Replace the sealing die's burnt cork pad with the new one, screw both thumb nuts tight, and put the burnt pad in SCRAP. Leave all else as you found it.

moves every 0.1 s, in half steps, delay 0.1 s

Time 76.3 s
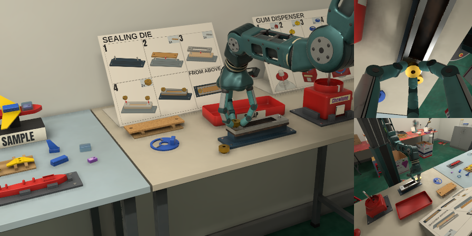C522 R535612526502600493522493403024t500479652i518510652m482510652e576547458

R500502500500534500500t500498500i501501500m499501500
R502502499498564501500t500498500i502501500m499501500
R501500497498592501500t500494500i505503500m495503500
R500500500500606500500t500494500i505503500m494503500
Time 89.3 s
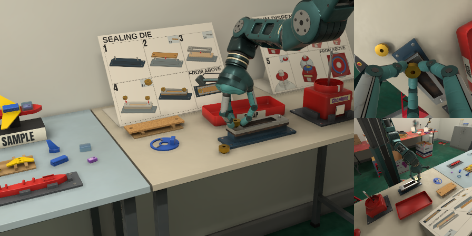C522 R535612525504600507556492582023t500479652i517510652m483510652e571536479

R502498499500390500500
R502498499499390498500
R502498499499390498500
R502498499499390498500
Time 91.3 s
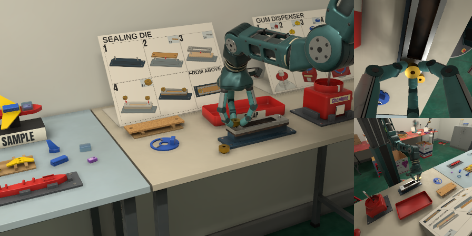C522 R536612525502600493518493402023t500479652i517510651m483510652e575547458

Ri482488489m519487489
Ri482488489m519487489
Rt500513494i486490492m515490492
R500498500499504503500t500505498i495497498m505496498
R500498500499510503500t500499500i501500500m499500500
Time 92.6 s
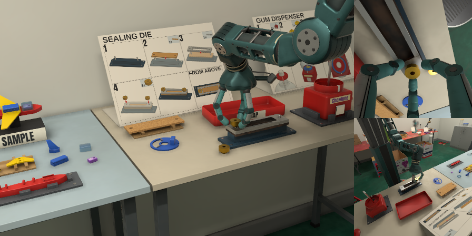C522 R536612525495600494440492420038t500472653i523513652m476514652e569544464

R500500500500610500500
R500500500499610498500
R500498500499610498500
R500498500500610500500
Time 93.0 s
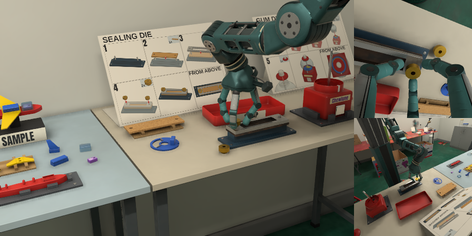C522 R536612525492600499401492489040t500472653i524514652m475514653e562536473

R500500500500610500500
R500498500498610501500
R500498500498610501500
R500500500500608500500
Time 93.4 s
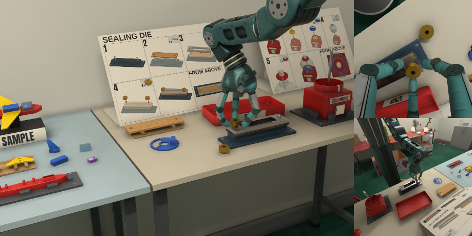C522 R535612525494600505424492565040t500472653i524514652m475514653e560529483

R500500500500610500500
R500500500500610500500
R501500502501610502500
R500500500501608502500
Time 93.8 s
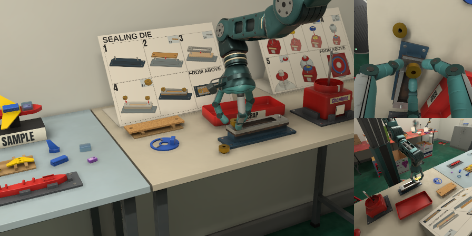C522 R535612525500600508495492600040t500472653i524514652m475514653e564530484

R500500500499610503500
R500500500499610503500
R500502500500610500500
R500502500500610500500
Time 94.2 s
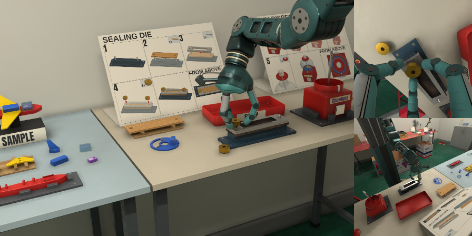C522 R535612525505600505569493572040t500472653i524514652m475514653e572538477

R502500499500610500500
R502500499502608499500
R500500500502608499500
R500500500503606501500
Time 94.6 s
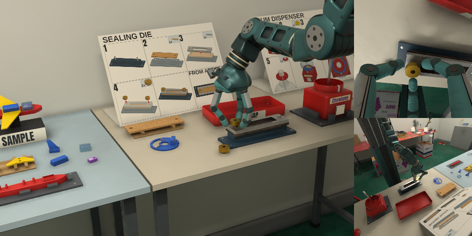C522 R536612525508600499600492500040t500472653i524514652m475514653e577545467

R500500500503588501500
R500500500500564500500
R498500501500534500500
R498500501
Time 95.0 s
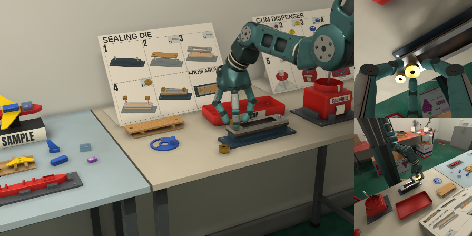C522 R536612525506600495579493439040t500472653i524514652m475514653e578547460

R500500500500502500500
hold
hold
Rt500503500i499499501m503498500
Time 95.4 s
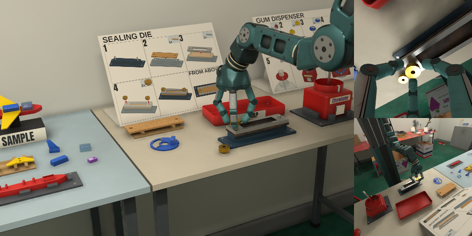C522 R535612526505600495576493435040t500472653i524514652m475514653e578547460

R499500498500498500500t500505500i497498501m505497500
Rt500505500
R500502500500498500500t500505500i495497500m505497500
R500500500500496500500t500505500i495497500m505497500
R500500500500494500500t500505500i495497500m505497500
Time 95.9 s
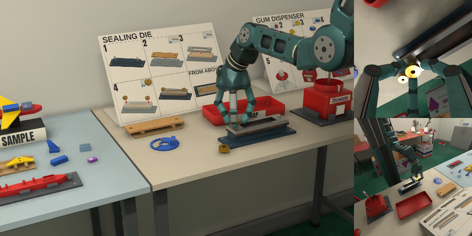C522 R535612525505600495577493436030t500477653i521512653m480512653e578547459

R500500500500488500500t500500499i497498500m501500500
R502500499500476500500t500507497i491495496m509495496
R501500497500442500500t500514493i483490490m517490490
R499500498499408498500t500519491i478487486m522487486
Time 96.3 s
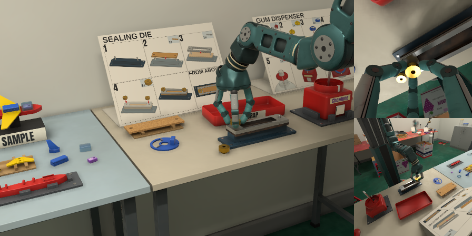C522 R535612525506600496583493444026t500478653i518511653m482510653e578547460

R500500500500392500500m521488487
R500498500500388500500
R502498499500388500500
R500498500498388501500
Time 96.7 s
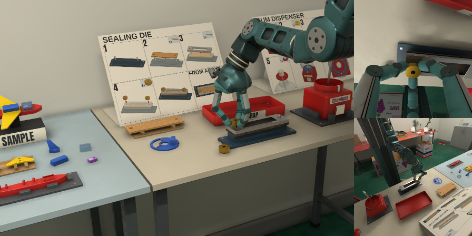C522 R535612525508600502599492514023t500480652i517510652m483510652e576544468

R500498500498390501500
R500498500500390500500
R500498500500390500500
R500498500499390498500
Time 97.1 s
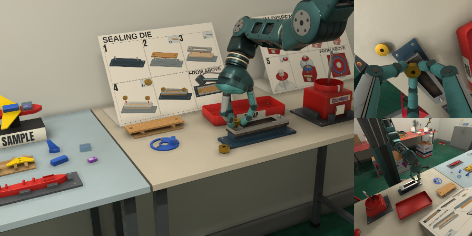C522 R536612525504600507557492582023t500480652i517510652m483510652e571537478

R500498500499390498500
R500498500500390500500
R502498499500388500500
R500498500500390500500
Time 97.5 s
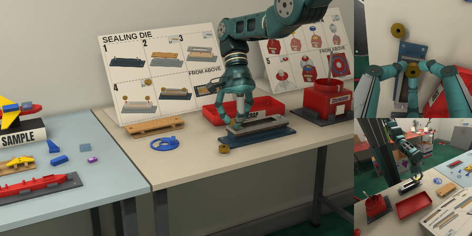C522 R536612525498600507479492597023t500480652i517510652m483510652e563529485

R500498500499390498500
R500498500502388499500
R499498498502388499500
R499500498502390499500
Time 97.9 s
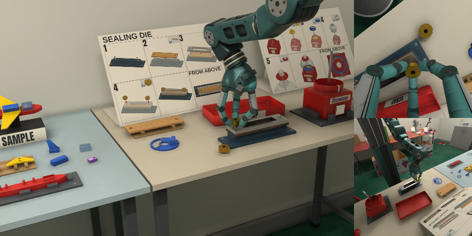C522 R535612526493600503414492551023t500480652i517510652m483510652e559529482

R500500500500390500500
R500500500500390500500
R500500500502390499500
R500500500502390499500
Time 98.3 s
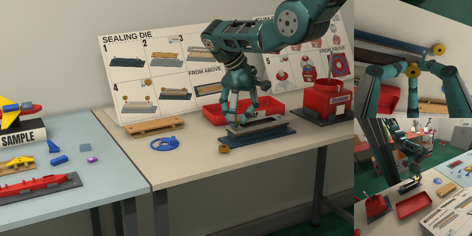C522 R535611525493600497404492472023t500480652i517510652m483510652e563538472

R500498500500390500500
R499498498501388502500
R499498498501390502500i480487487m520487488
R500498500501394502500i480487487m520487488
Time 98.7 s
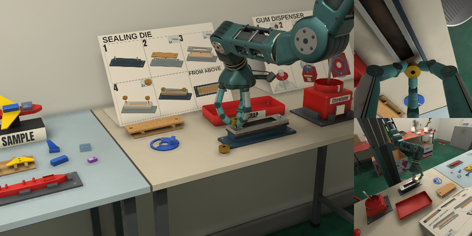C522 R535611525497600493455492411023t500480652i517510652m483510652e570544462

R501498502501412502500i480487487m520487488
R500498500501436502500i480487488m520487488
R500498500500464500500i480487488m520487488
R500496500i480487488m520487488
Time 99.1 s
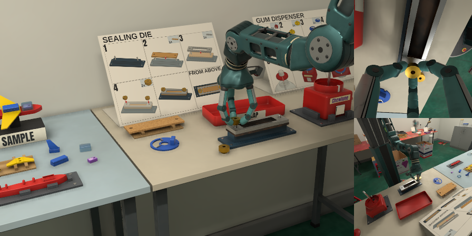C522 R535611525501600493518493402023t500480652i517510652m483510652e575547458

Ri480487488m520487488
Ri480487488m520487488
Ri480487488m520487488
Ri480487488m520487488
R499496498i480487488m520487488
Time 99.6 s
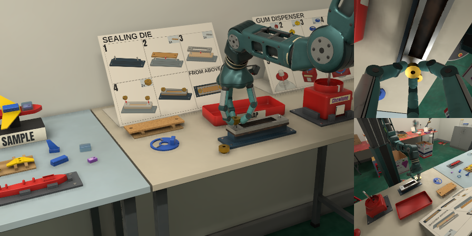C522 R535610525502600493524493403023t500480652i517510652m483510652e576547458

R495476494504500505500i480487488m520486488
R488452488509500509500i480487488m520486488
R476434478517500516500i480487488m519486488
R463424469524498522500i480487488m519486488
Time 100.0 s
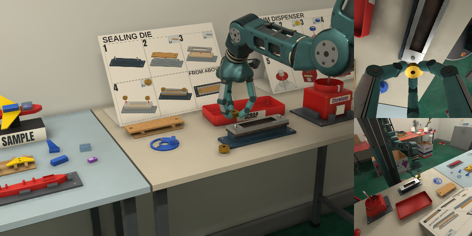C522 R533603524497600498524498403023t500480652i517510652m483510652e577549455

R458422465527498525500i480487488m519486488
R456422464528498526500i480486488m519486488
R456422464528500526500i480486488m519486488
R456424464528500526500i480486488m519486488
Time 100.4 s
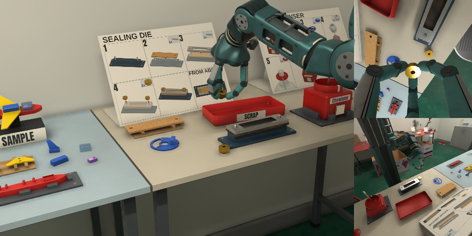C522 R524586517479596518523523405023t500480652i517510652m483510652e583552444

R450430462527498525500i480486488m519486488
R447448459522496518500i480486488m519486488
R448504461504492500500i480486487m519486488
R449562467487488482500i480486487m519486488
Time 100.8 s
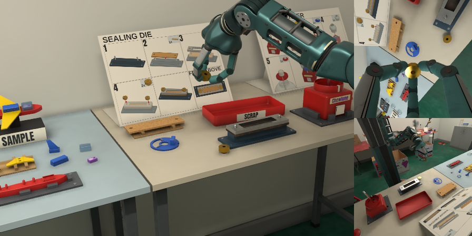C522 R513574509465587534520543412023t500480652i517510652m483510652e587553437

R451594472478488473500i480486487m519486488
R452600474477488471500i480486488m519486488
R453598472475486472500i480486488m519486488
R455596471476486474500i480486488m519486488
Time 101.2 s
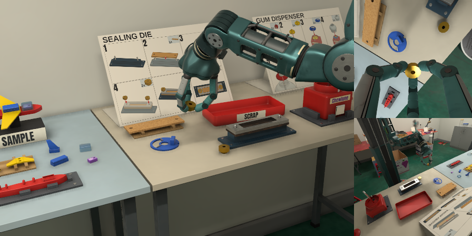C522 R503594503481597517535523409023t500480652i517510652m483510652e578551442

R457594472476486474500i480486487m519486488
R457594472475488476500i480486487m519486488
R465584479480490481500i480486488m519486488
R477570484485492487500i480486488m519486488
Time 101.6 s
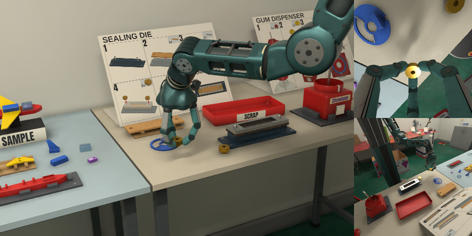C522 R494614496499600499545499411023t500480652i517510652m483510652e562546450

R489552490492496493500i480486488m519485488
R498534496i480486487m519485488
R502516499i480486487m519485488
R502506499i480486487m519485487
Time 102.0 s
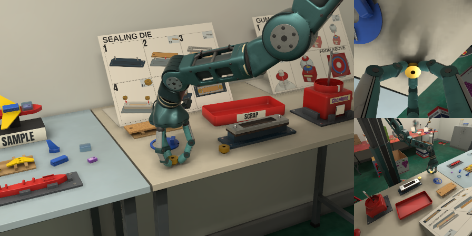C522 R492624494504600494547492412023t500480652i517510652m483510652e552539454

Ri480486488m519485488
Ri480486488m519485488
Rt500513494i485489491m514489491
Rt500504498i495496497m505496497
Rt500499500i501500500m499500500
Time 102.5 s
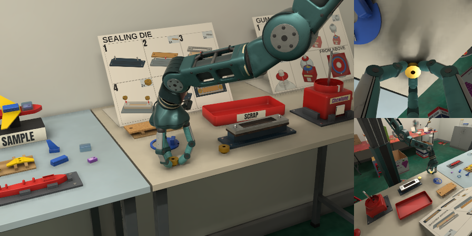C522 R492624494504600494547493412023t500480652i517510652m483510652e552539454

Rt500499500
R501496502t500498500i501501500m499501500
R501478502t500498500i501501500m498501500
R500456500t500495500i505503500m495503500
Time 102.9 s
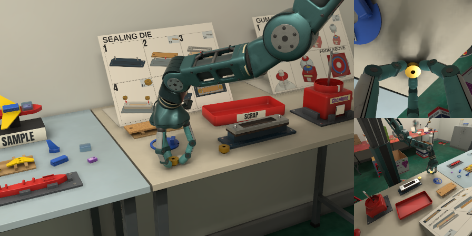C522 R492624494504600494547493412028t500477652i519511653m481511652e552540454

R500444500t500495500i505503500m494503500
R502448499
R502468499
R500490500
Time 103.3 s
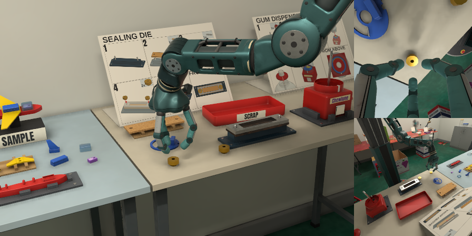C522 R492613494503600494547493412039t500472652i524514653m476514652e556542452

hold
hold
hold
hold
R520498499504506505500t500494500i505503500m495503500
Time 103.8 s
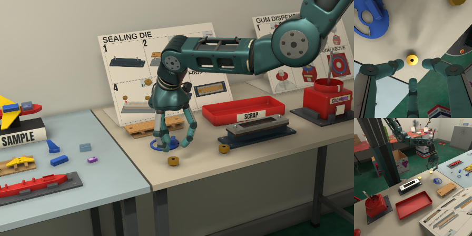C522 R492613495504600494547493412040t500472652i525514653m475514652e556542452

R543496497511514508500t500489500i510506500m491505500
R566496495515520513500t500484500i514508500m487508500
R579494493519524515500t500483500i515509500m485509500
R586494494519526517500
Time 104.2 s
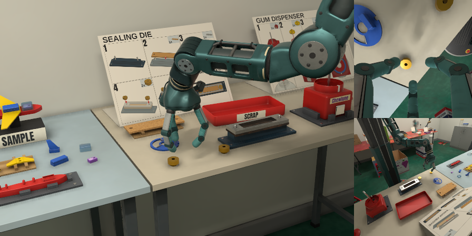C522 R500612494498600500540501408059t500461652i533519653m468519653e566548447

R586494494519526520500t500493500m493504500
R586494494519526520500
R586494494518526523500
R586494494518526523500i501501500
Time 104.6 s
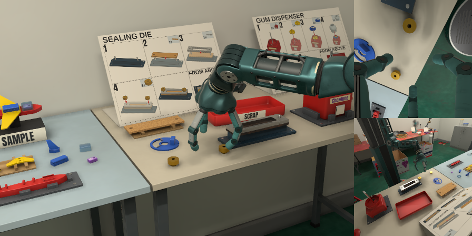C522 R518610493485598516520519404083t500449652i543525653m457525653e588553436

R587494496516526523500
R584494504510528522500
R579494517505530520500
R558492543494530510500
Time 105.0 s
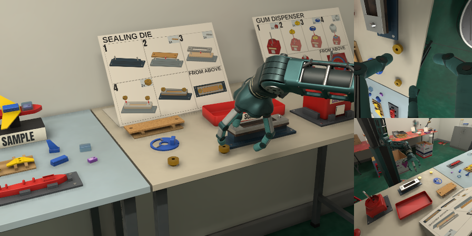C522 R536609493473592530497530405084t500449652i544525653m456525653e606552425

R536492565483530502500
R520492579477528493500
R514492580475528490500
R512490581476528487500
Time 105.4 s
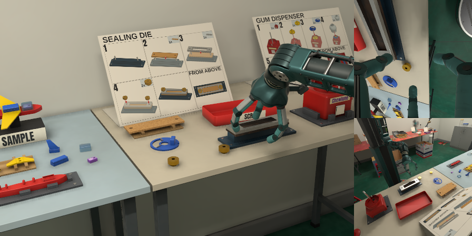C522 R545607505476593526475520405085t500449652i544525653m456525653e600553425

R512492581476526487500
R512492581478526486500
R513490578478528486500
R510492571480526485500
